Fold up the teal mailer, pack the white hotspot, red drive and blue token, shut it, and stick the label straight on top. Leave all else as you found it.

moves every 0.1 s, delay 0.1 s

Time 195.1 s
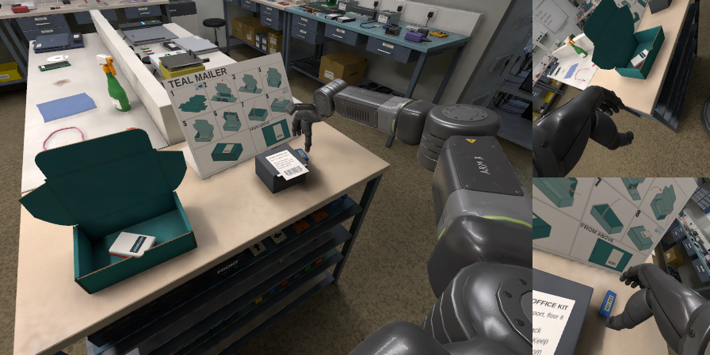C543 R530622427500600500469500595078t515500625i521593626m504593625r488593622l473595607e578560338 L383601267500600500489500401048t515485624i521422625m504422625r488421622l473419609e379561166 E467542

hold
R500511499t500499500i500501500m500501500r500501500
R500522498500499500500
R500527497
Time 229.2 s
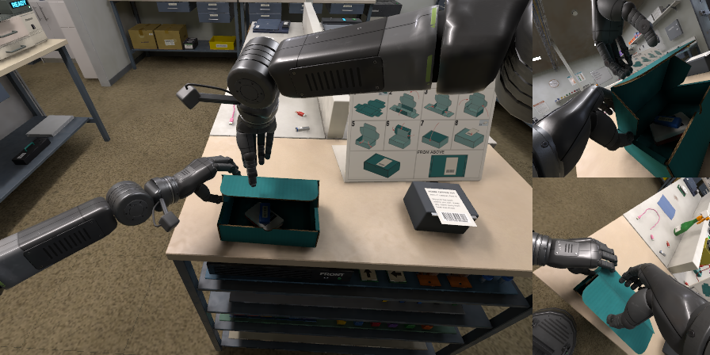C543 R492591350504596473485528595068t515505624i521588626m504588625r487589622l473587610e562517303 L478612362556575536452565441051t515486624i521421625m504419625r488419622l473416609e384589276 E503542

R501521498 Lt500502501
R501517496502500500500 Li500501500
R501512494503500500500t500501500 L501497500500500501500t500502500i500499500
L499493504499502503500i500498500
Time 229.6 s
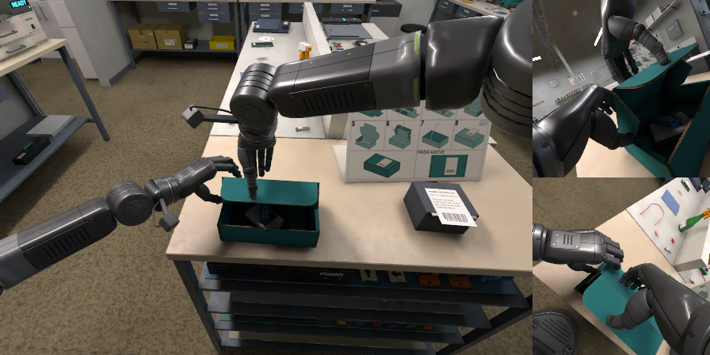C543 R492598349504597474486526595069t515504624i521588626m504588625r487589622l473587610e562519304 L478613362556575536452564440052t515487625i521421625m504419625r488418622l473416609e384589276 E503542

Rt500503500 L496491510498504506500
R501501499 L495494516497507510500
Ri500501499 L497500518495510513500
L500504519495510515500t500499500i500499500
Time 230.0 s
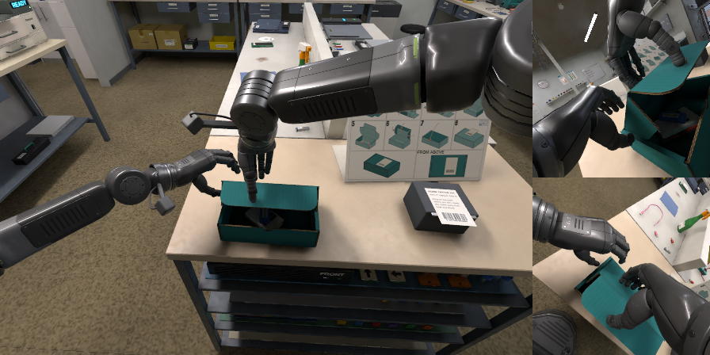C543 R492599349504597475486526596068t515504624i521588625m504588625r487589622l473587610e562519304 L476611367549583527439555443054t515488625i521419625m504419625r488418622l473416609e386584283 E503542

L502508518495509516500
Rt499503500i501501500 L504515518496507517500
L505519516496505517500
L505522512497503515500
